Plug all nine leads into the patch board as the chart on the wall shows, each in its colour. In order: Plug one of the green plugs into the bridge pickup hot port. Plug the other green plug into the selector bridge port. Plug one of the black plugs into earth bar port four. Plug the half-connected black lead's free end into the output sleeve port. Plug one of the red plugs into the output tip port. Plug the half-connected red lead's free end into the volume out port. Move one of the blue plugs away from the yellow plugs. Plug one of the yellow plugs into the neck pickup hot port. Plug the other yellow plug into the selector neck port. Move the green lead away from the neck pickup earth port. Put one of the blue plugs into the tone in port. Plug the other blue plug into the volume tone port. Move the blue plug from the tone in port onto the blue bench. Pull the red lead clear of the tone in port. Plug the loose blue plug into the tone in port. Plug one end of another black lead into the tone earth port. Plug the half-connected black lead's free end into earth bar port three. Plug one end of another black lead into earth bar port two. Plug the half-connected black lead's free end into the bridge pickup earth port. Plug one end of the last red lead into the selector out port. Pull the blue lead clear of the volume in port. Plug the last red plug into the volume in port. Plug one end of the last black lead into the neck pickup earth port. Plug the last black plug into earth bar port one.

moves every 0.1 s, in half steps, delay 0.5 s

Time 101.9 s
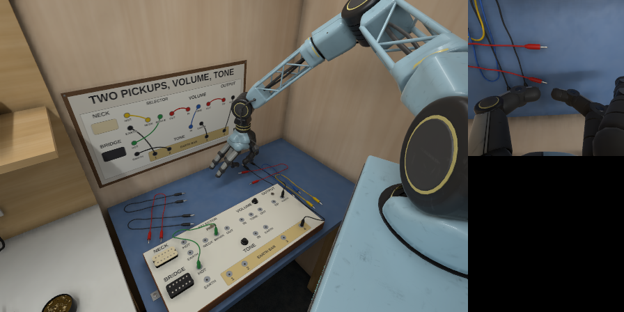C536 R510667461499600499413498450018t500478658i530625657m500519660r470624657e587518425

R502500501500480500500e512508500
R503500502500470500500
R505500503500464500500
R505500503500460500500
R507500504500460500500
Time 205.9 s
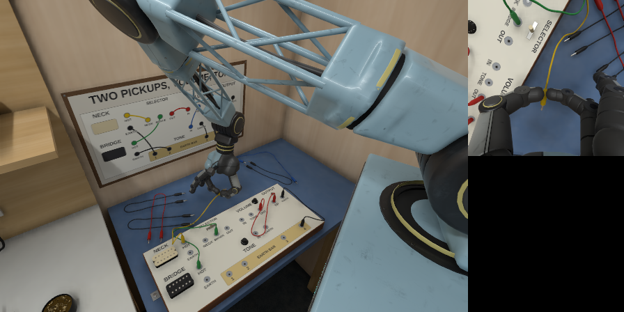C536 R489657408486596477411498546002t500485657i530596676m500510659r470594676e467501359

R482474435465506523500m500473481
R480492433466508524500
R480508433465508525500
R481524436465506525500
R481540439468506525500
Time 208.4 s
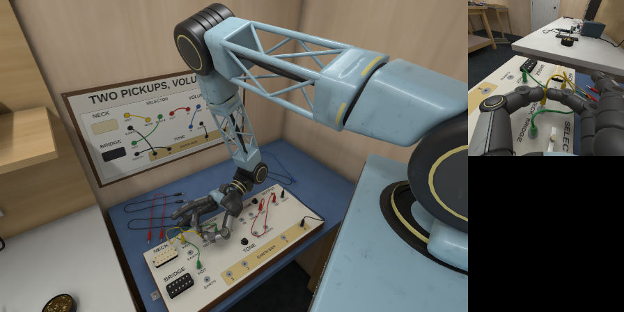C536 R477662366440534428422495563002t500485658i530593677m500510660r470593677e486529394

Rt500508495m500487492
Rt500511493m500483489
R503500502t500508495m500487492
R506500506
R509500508504500498500
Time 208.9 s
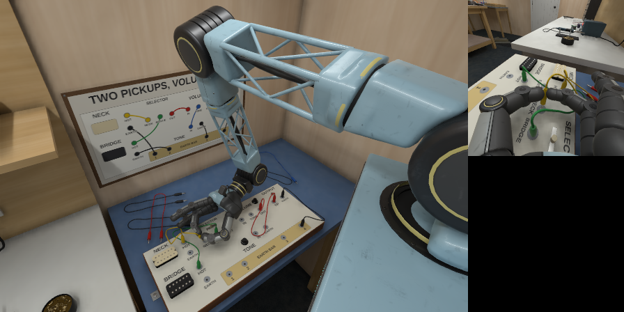C536 R477663366440534428422495563002t500485658i530594677m500510660r470594676e486530394

R513498510509502494500
R513498510514502490500t500511493m500484490
R511502509518502486500t500513492m500482488
R506504506519500484500t500514491m500479486e468462461
R502504504518500486500t500516489m500476483
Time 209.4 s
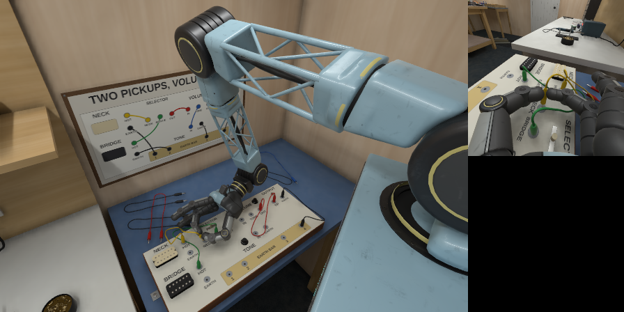C536 R477662367439534428423495563002t500485658i530594676m500510660r470594676e487530394

R502504501514500490500t500518488m500474481
Rt500519487m500473480
hold
R502504504501500498500
hold
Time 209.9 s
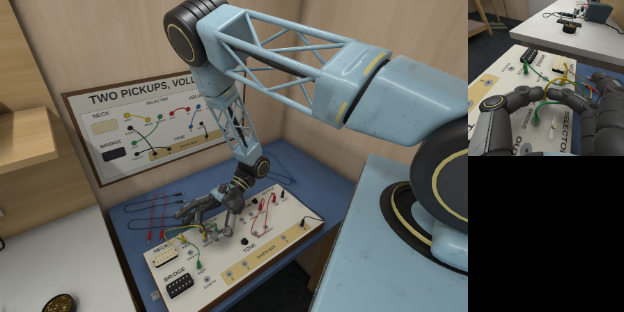C536 R479663369443551435423495563003t500484658i530594676m500510660r470594676e482521387

hold
R503502502
R504506500
R504510500
R503514502502500501500t500520487m500471479
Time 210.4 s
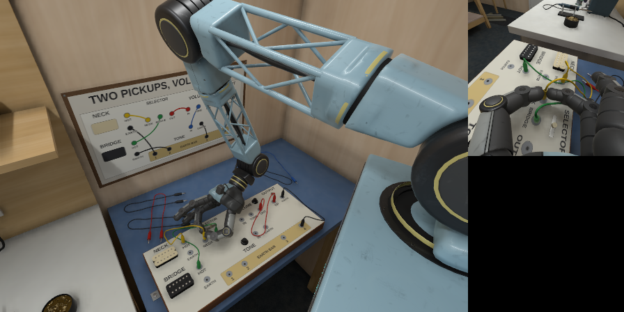C536 R479663369444554437423495564003t500484659i530594676m500510660r470594676e480519386

R503518502
R502522501
R502518501
hold
hold
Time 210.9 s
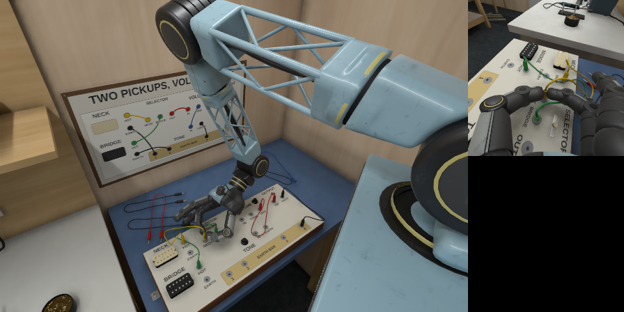C536 R480664369444554437423494563003t500485659i530594676m500511660r470594676e481521386

R502512501t500519487i500501500r500501500
R502510501t500513491i500509496m500480486r500510496
R502508501t500501497i500518490m500496495r500517491
R502506501t500493500i500523486m500508499r500521487
R502504501t500492500i500518488m500509500r500516489
R500496500t500492500i500512492m500510501r500514489
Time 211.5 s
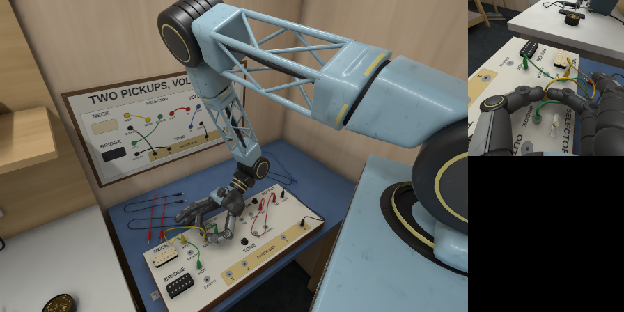C536 R480665369444554437423494564003t500485659i530594676m500511661r470594676e481522387

R503484502t500497500i500508494m500504501
R507474507
R511456512501498498500m500499500
R515442514502494497500
R510436514509488494500r500501499
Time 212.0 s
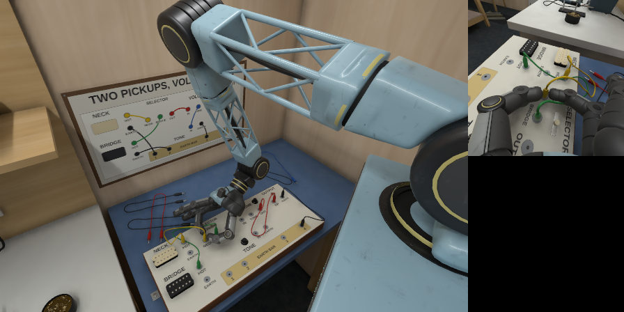C536 R480666369444554437423494564015t500479658i530619662m500518660r470617663e481522387

R508446510514482490500
R499462502518476486500
R493478493522474483500
R488490485525474483500
R486496482527474484500
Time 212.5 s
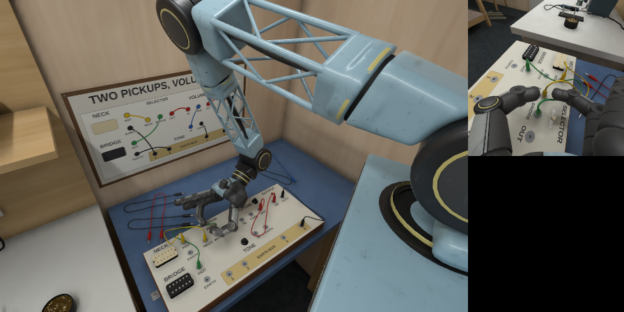C536 R483656371446556437421494562019t500477658i530624658m500520660r470624657e481510384

R484498481528474485500e452466395
R484500481527474486500
R483500478529472487500
R485500479531472489500
R485498479531474491500
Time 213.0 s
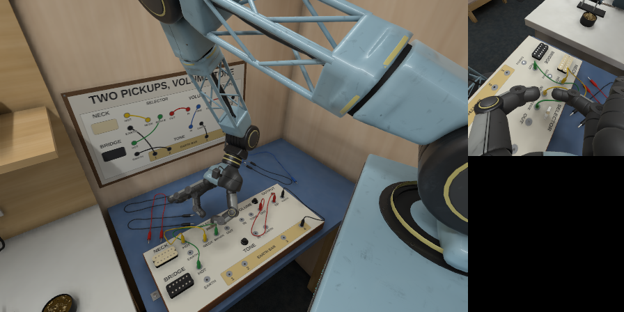C536 R482649371467573441410495543019t500478658i530624658m500520660r470625657e471496363

R483498478530474493500
R485500479530474493500
R488500478532472494500
R486502477533472497500
R488508478532474498500
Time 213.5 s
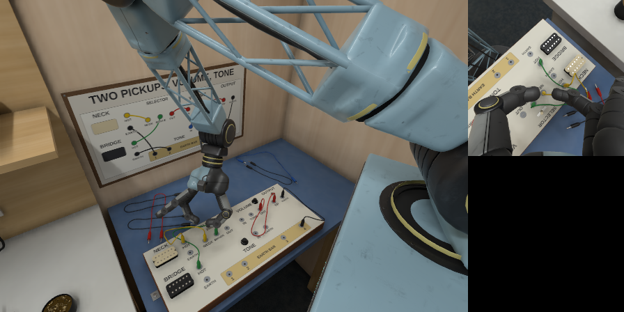C536 R479649366488589456402497520019t500478658i530624658m500520660r470625657e463488337

R488518481531474500500
R492524483528474501500
R494524487522480502500
R496518491515486502500
hold
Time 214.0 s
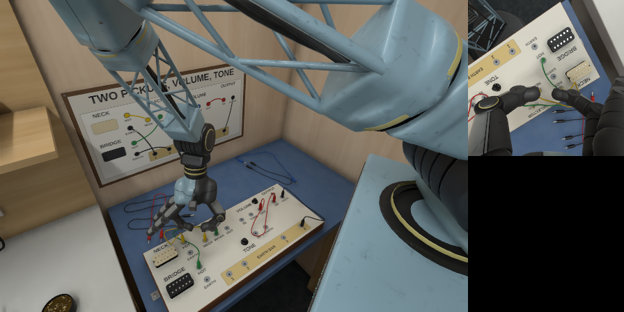C536 R476649362499598478400498498019t500478658i530624658m500520660r470625657e461483317

hold
hold
R502520501
R502538501
R501546503e478548501
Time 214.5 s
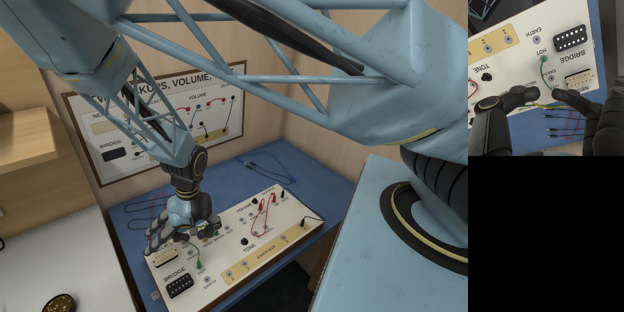C536 R473654359500600499403500478019t500478658i530624658m500520660r470625657e459485302

R499540502
R500532500
R502524501
R501516503
R502510501
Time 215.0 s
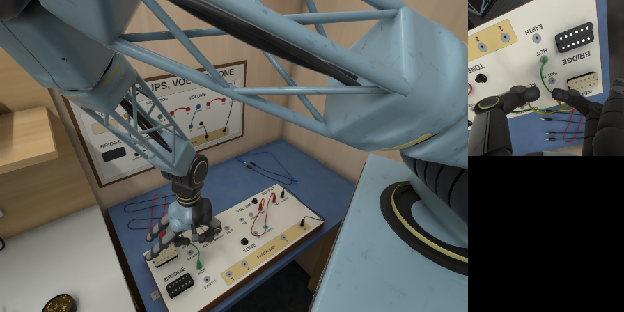C536 R474660359500600499403500478019t500478658i530624658m500520660r470625657e456491303

hold
hold
hold
Rt500503500m500497500
Rt500505500m500495500
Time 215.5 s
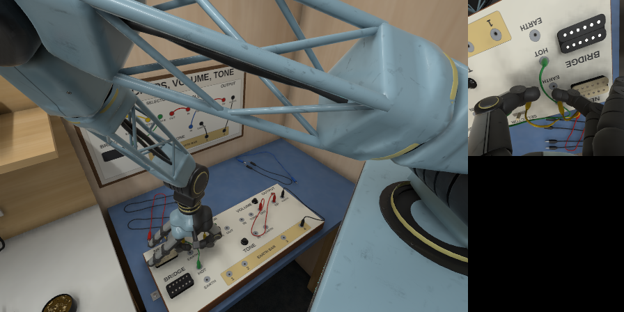C536 R474666359500600499403500477019t500478658i530624658m500520660r470625657e454498303

Rm500495500
Rt500504500m500495500
Rt500504500m500495500
Rm500495500
Rt500504500m500495500
Rt500504500m500495500
Rt500505500m500495500
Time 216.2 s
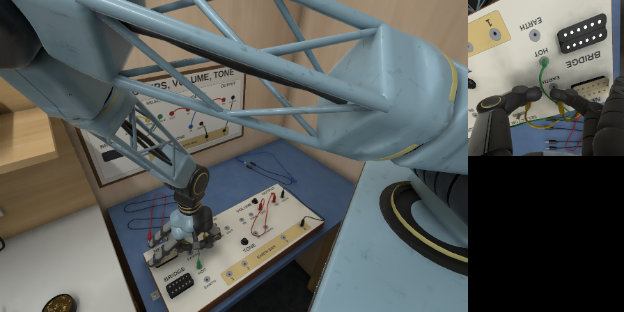C536 R474666359500600499403500478010t500482658i530624658m500515660r470625657e454498303

Rt500505499m500494499
Rt500505499m500494499
Rt500504497i500500499m500493496r500499501
Rt500511492i500497502m500483488r500494505
Rt500517488i500494505m500473480r500493506
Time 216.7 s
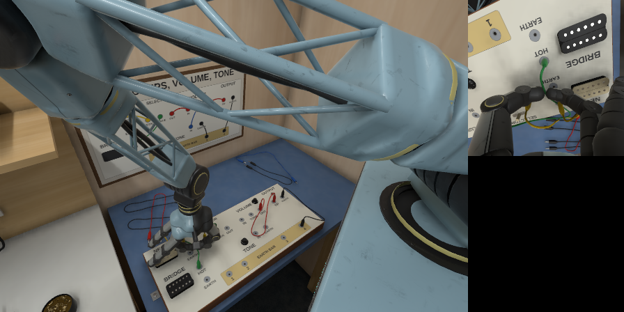C536 R474666359500600499403500478000t500486659i530624658m500509661r470625657e454498303

Rt500518487i500494505m500472478r500492506
Ri500495504m500472479r500492506
Ri500495503r500492506
Ri500495503r500492505
Ri500495503r500492505
Ri500492505r500492505
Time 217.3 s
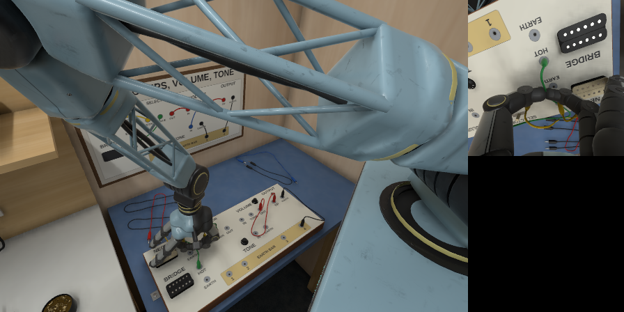C536 R474666359500600499403500477000t500489658i530617664m500506660r470620661e454498303

Ri500492505r500492505
Ri500492505r500492504
Ri500492505r500493504
Ri500492505r500494503
R502498501i500492505
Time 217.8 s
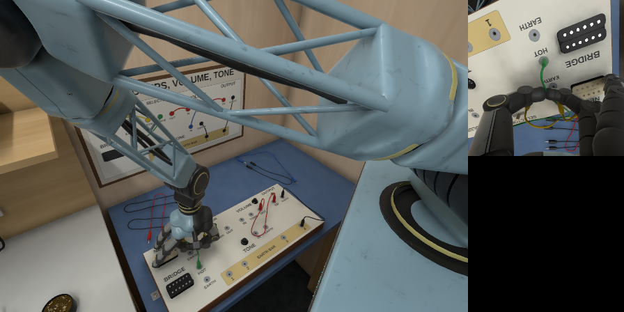C536 R474666359500600499403499478000t500489658i530612667m500506660r470608669e454498304

R501490506
R503486511
R507484516
R512484519i500498501
R514486523
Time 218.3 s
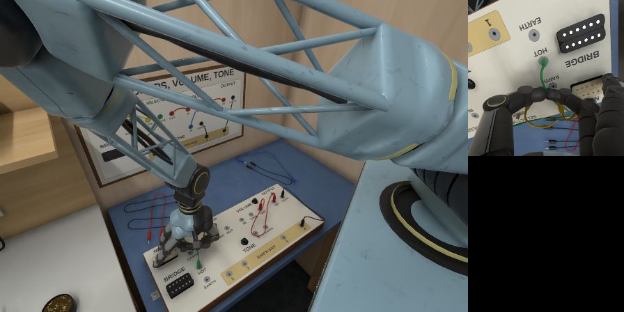C536 R473666359499600499403499478000t500489658i530609669m500506660r470596676e454497304

R516490519i500498501
R516494512
R516496505
R515496502i500499500
R513496501
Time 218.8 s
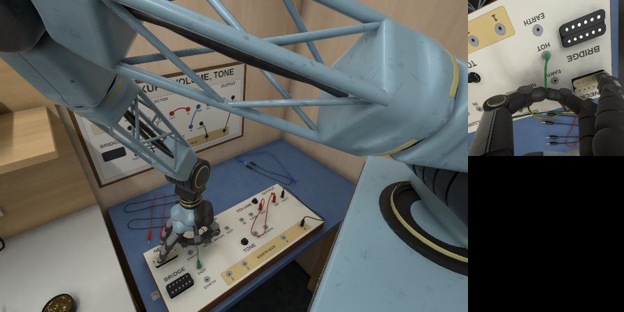C536 R474663362500600499403500477000t500489658i530602674m500507660r470595676e455495306

Ri500498500
Ri500497501
Ri500496502
hold
Rt500515489i500501499m500476482r500502499
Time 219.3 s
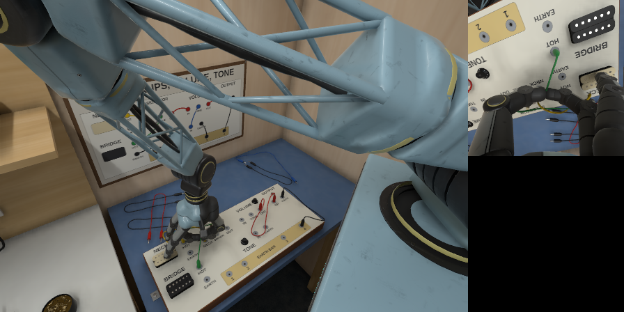C536 R478662364500600499403500477000t500489658i530599675m500507660r470595676e455494308

R497500501t500502495i500514493m500492492r500514492
R497500498t500488499i500524485m500512499r500520488
R495498497t500482501i500521486m500520500r500521487
R495498497t500481502i500514489m500522502r500518487e498502487
R493500496t500489501i500509493m500513501e498502487
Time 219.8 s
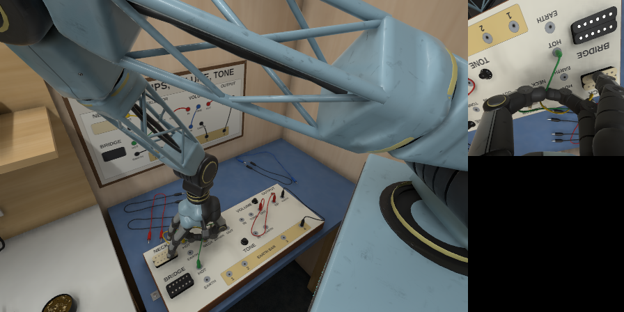C536 R479662364500600500403500477000t500489658i530595676m500507660r470595676e455494308

R493500496t500496501m500504501e500500493
R493498496t500500501m500499500e500496496
R493496493t500501500e501494491
R490494489e504490490
R491490485e506486487
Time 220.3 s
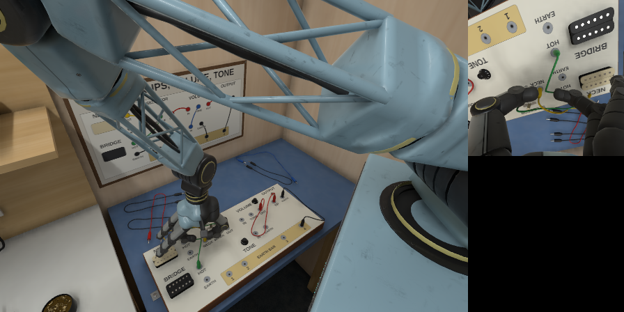C536 R478661363500600499403500477033t500471658i530622659m500527660r470623659e455495306

R494486482e506480483
R498480480e509476482
R499476478e513470482
R501474479
R503474483
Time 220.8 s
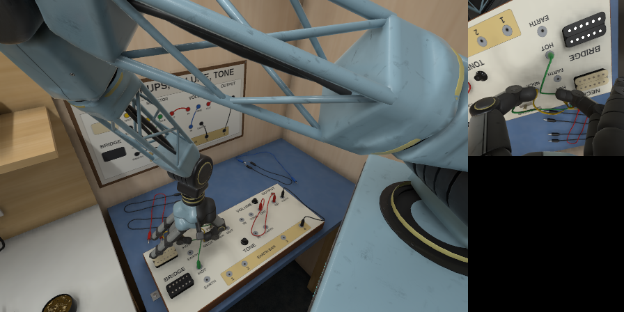C536 R476661362500600499403500478032t500471658i530625657m500527660r470625657e456493305

R503480488
hold
hold
hold
R499490502500506500500t500503500m500497500
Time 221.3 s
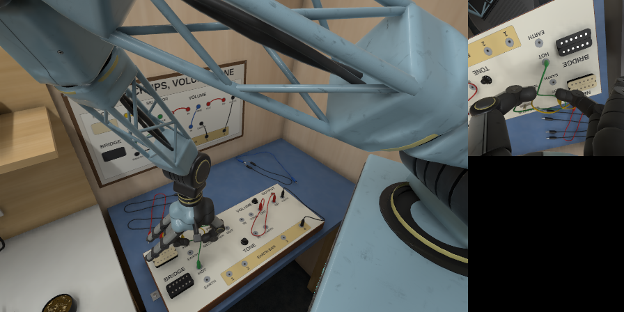C536 R475654356500600500403500478032t500471658i530625657m500527660r470625657e459485300

R501482503500514500500t500504500m500495500
R499478506500526500500t500504500m500495500
R499480506500534500500t500503500m500495500
R496486510500538500500t500503500m500497500
R496494510500538500500t500499500m500499500
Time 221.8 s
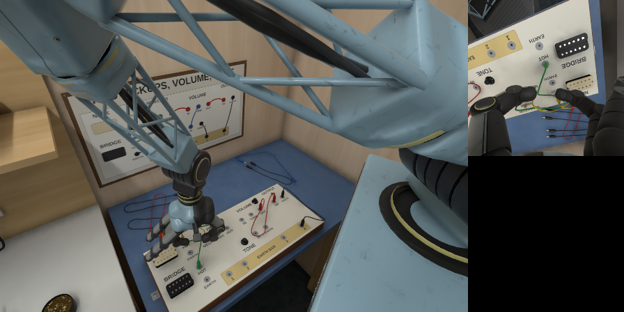C536 R476653355500600499402500478032t500471658i530625657m500527660r470625657e460484299

R496498510500540500500t500503498i500499501m500493497r500498502e500500507
R495500511500540500500t500501500i500500499m500499500r500500499e499502506
R495500511500538500500t500501499i500500499m500498499r500499500e499502509
R497500512498538499500t500501501i500502498m500503502r500501499e500500512
R495500511498538499500i500505496r500503497e500500512
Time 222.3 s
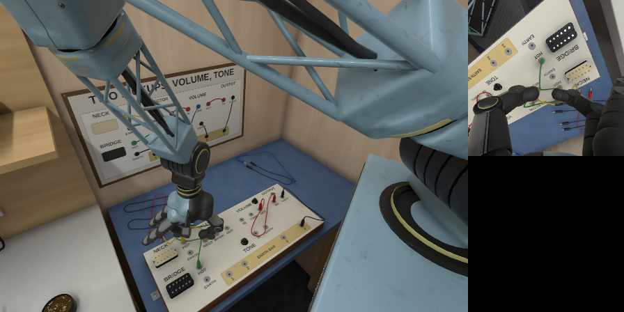C536 R475648357500600500400500508021t500476658i530625657m500520660r470625657e463478303

R495500511500540500500m500502501r500503497
R496500510500540500500i500502498r500505496
R496500510500538500500
R495500511500538500500r500505496
R495500511500540500500
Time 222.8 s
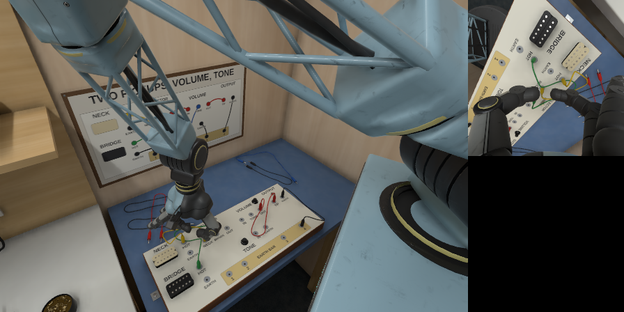C536 R474648360500600499410500543018t500477658i530623659m500519660r470621660e463478305

R497498512500540500500
R497498512500538500500
R495500511500538500500e497506498
R496502510500538500500
R496506510500538500500
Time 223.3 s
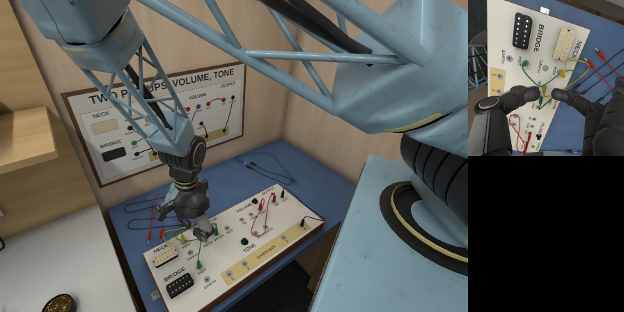C536 R473648363500600500431500572018t500478658i530624657m500519660r470624658e463478308

R496514510500538500500
R496524510500538500500
R496532507500538500500
R497528505500530500500
R500520504500520500500
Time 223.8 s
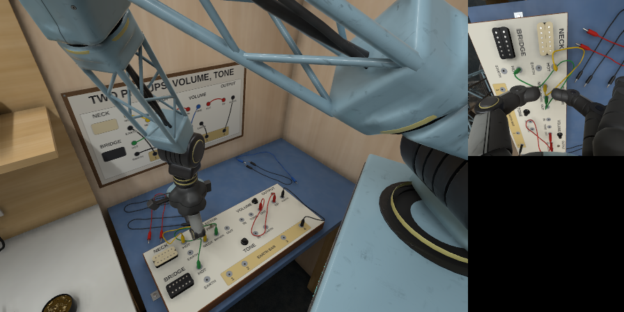C536 R472649366500600500460500592018t500478658i530624657m500519660r470625657e462479309

R501508503500510500500
R500504500
hold
R500500500
R500502500
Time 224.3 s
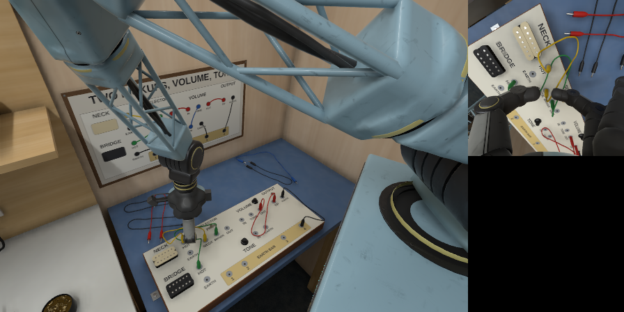C536 R471655367500600500487500599018t500478658i530624657m500519660r470625657e460485311

R500518500
R500538500
R500546500e481544507
R502544501e482544506
R502534501e487534506
R500526500e491526506
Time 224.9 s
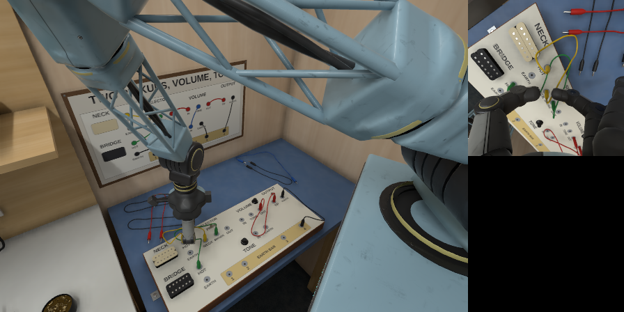C536 R471656367500600500490500600018t500478658i530624657m500519660r470625657e459487312

R500516500e494516501
R501510498
R500504500
Rm500501500
hold
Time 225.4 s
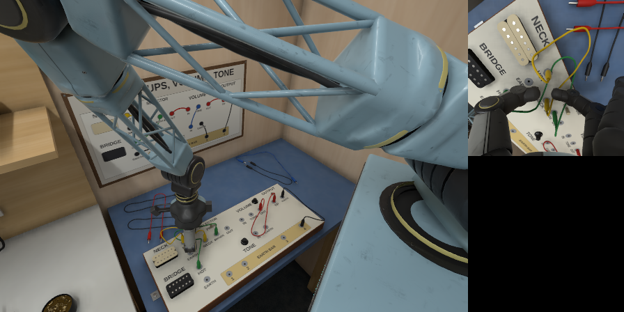C536 R471667368500600500490500599018t500478658i530624657m500519660r470625657e455497314

hold
Rt500502500m500499501
Rt500505500m500495501
Rt500505500m500495500
Rt500504500m500495500
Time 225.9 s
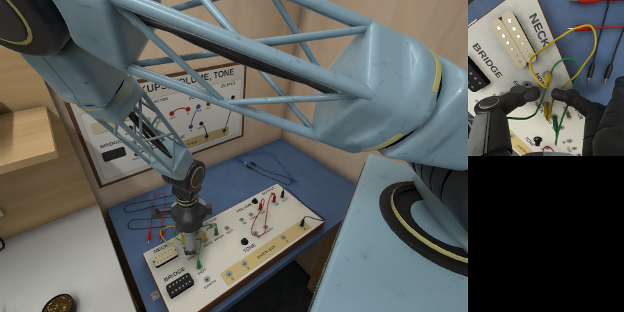C536 R471669368500600500490500599019t500478658i530624657m500520660r470625657e454498314

Rt500504500m500495500
Rm500495500
Rt500504500m500495500
Rt500504500m500495500
Rt500505499m500495500
Rt500505499m500494499
Rt500505499m500494499
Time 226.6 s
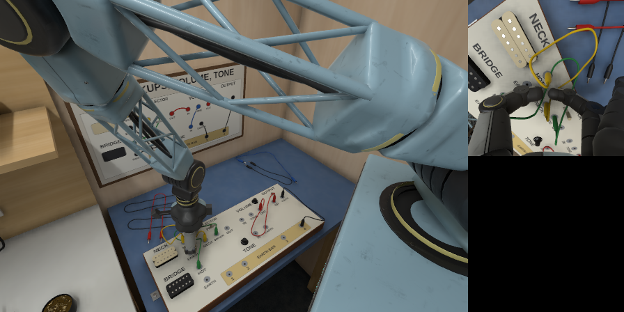C536 R471669368500600500490500599004t500484658i530624657m500512660r470625657e454498314

Rt500503498m500494497r500499501
Rt500510493i500495504m500483489r500496504
Rt500517488i500493506m500474480r500493506
Rt500519486i500492506m500471477r500491507
Ri500492506m500472478r500491507
Ri500492506r500494504
Ri500492505r500497502
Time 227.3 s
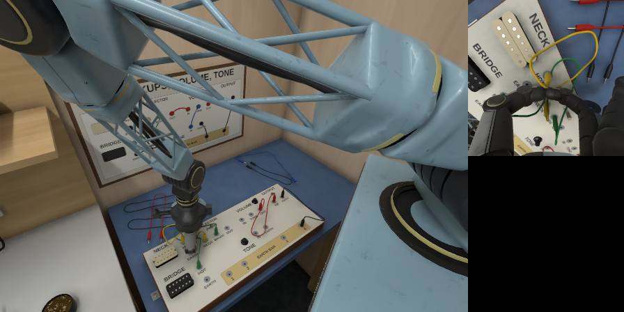C536 R471669368500600500490500599000t500488659i530623658m500507661r470624658e454498314

Ri500492505
R500494507i500492505
R500490519i500492505r500502498
R497488524i500492505
R494490525i500493503
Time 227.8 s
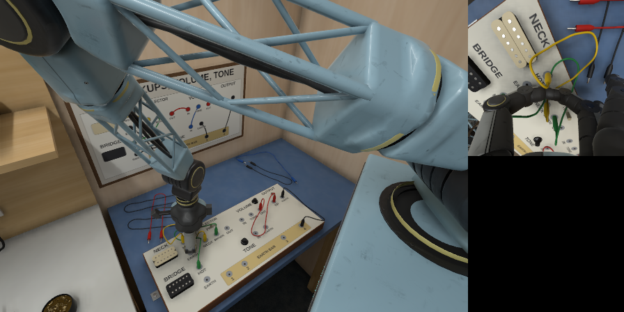C536 R471669368500600500490500599000t500489658i530611668m500506660r470606671e454498314

R497490524
R501492522i500497501
R504492519i500498501
R507494516
R510496514
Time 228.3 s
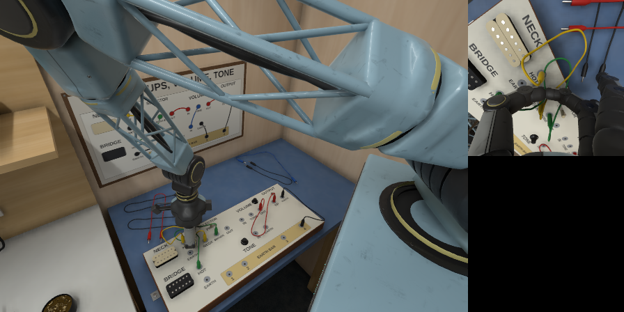C536 R470667371500600500490500599000t500489658i530599675m500506660r470602674e455497317

R509498512
R505498510
hold
hold
Rt500519487
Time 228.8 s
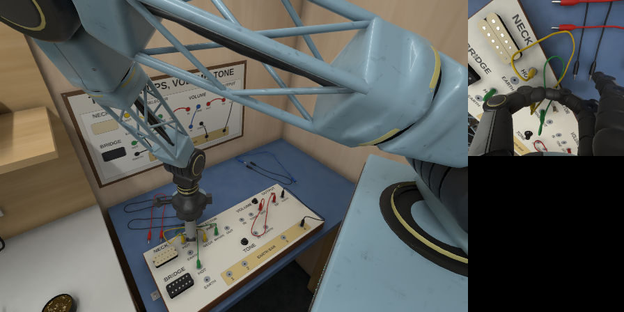C536 R471665375500600500490500599000t500489658i530595676m500506660r470602674e456496319

Rr500503498
R501500503t500514490i500504498m500478483
R501500498t500501496i500516491m500496493r500512492
R500500496t500489499i500524486m500513499r500521485
R501500494t500486501i500520487m500519500r500519487
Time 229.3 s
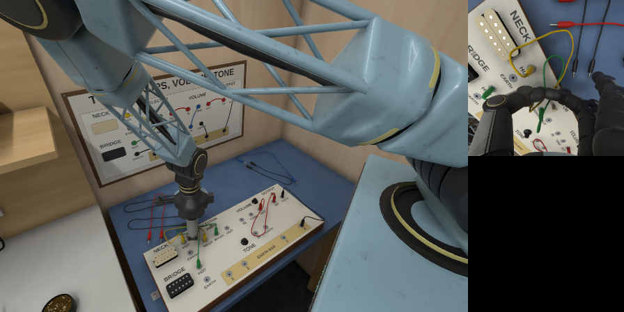C536 R472665376500600500490500600000t500488658i530595676m500506660r470602674e456496320

Rt500485501i500515488m500520502
R500500496i500506495m500510501r500506495
R499498497t500497500i500507494m500502501r500506495
Rt500501500i500504497
R500496500i500503497m500499500r500502498
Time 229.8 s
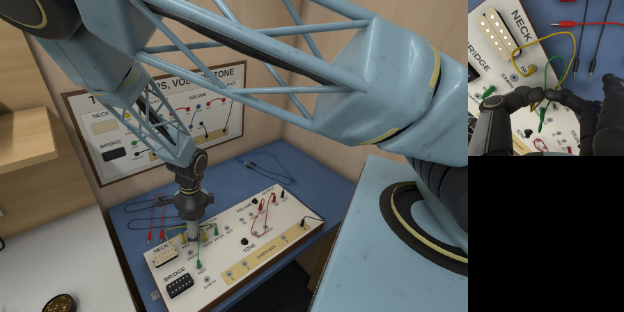C536 R472665375500600500490500600012t500480658i530618663m500515659r470616664e456495319

R500494500
R498488499
R499484497r500503497
R498478496
R498474496
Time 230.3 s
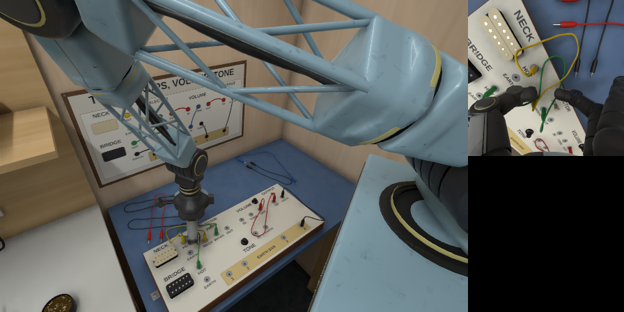C536 R472665374500600500490500599028t500473658i530623659m500525660r470624658e456495319

R493470496e508474484
R492468495e508476479
R490470494
R491474492
R492482495
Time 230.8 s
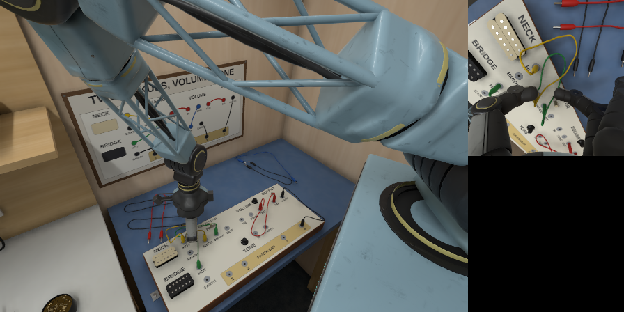C536 R471660374500600500490500599027t500474658i530624657m500524660r470622659e458490318

hold
hold
hold
R501488498500498504500m500499500r500502498
R499474497501494510500t500504500m500496500
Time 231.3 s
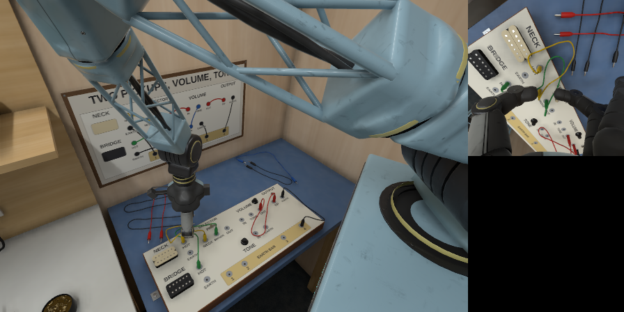C536 R469653372500600500490500599027t500474658i530624657m500524660r470622659e460485313

R499456497500490519500t500502499i500499501m500496499
R499446497497486524500t500508496i500495505m500488494r500499500
R499456494495486527500t500502500i500501500m500498500r500503497e527460529
R499482494495486530500t500503499i500499500m500495499r500503497
R497518493495484530500t500508497i500498502m500488495r500502499
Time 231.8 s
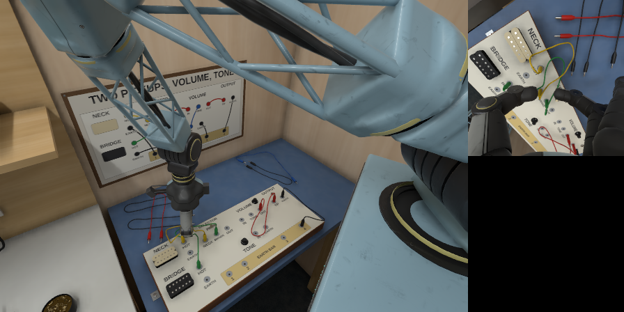C536 R469650372497600500488500599026t500474658i530624657m500523660r470622660e462481314

R496544495495484530500t500499500i500502498m500501501r500505495
R498556496494486529500t500498502m500507504r500505496
R499554497493486526500m500510505r500505496e472584560
R501542498493488522500i500505496e480570551
R502528497495492516500
